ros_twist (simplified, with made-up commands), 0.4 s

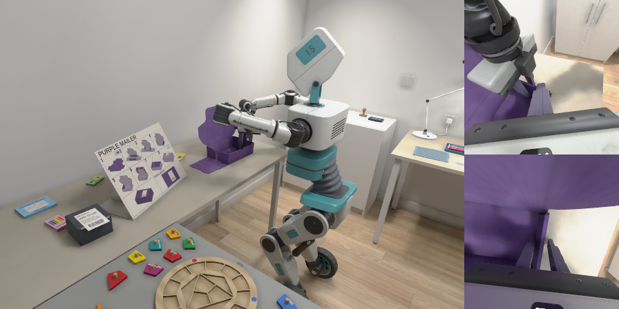R 511 -49 29, 0 0 -100, -2 -100 0, 32. L 451 -40 93, 34 -63 -70, -88 -48 0, 0. Base. Camera -493 1387 734, 55 -73 -40, -79 -62 4

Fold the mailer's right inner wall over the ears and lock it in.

right_twist: {linear: {x: 0.000, y: 0.000, z: 0.000}, angular: {x: 0.00, y: 0.00, z: 0.00}}
right_gripper: {position: 0.032}
left_twist: {linear: {x: 0.002, y: 0.073, z: 0.044}, angular: {x: -0.03, y: 0.10, z: 0.24}}
left_gripper: {position: 0.000}
cmd_vel: {linear: {x: 0.000, y: 0.000}, angular: {z: 0.000}}
